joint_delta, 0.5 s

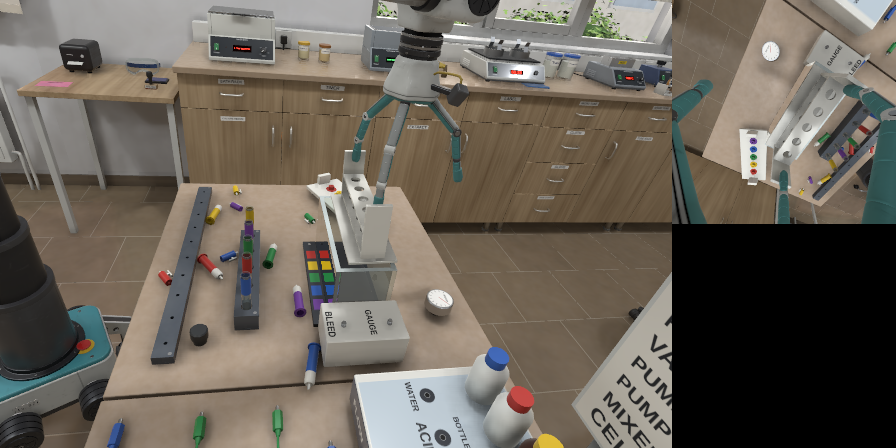R joints 85 58 -88 46 -91 86 16, 612 -558 223, 1 0 -100, -88 47 -1, 175, tips 0 -114 188, 87 50 193, -86 49 194. Torso joints 473. Base. Camera 151 -961 526, 54 63 -55, 80 -59 10

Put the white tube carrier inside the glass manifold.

R495486499476507517485500t500500500i553510467m446510467 B500500500
